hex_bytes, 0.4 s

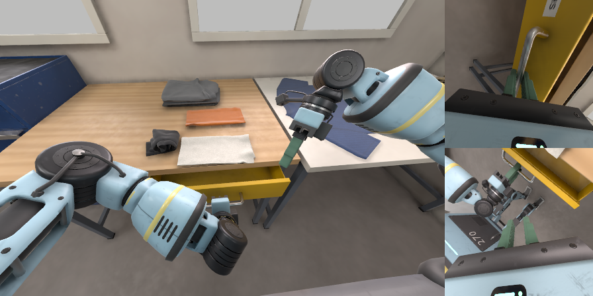R 157 284 232, -37 82 -44, 52 57 63, 20. L -10 496 214, -7 71 70, -7 -71 70, 12. Base. Head -6 46. Camera 1210, 0 72 70, 100 0 0

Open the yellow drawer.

800800800800800800D177FF7A07A4844805815EAF800800800800800
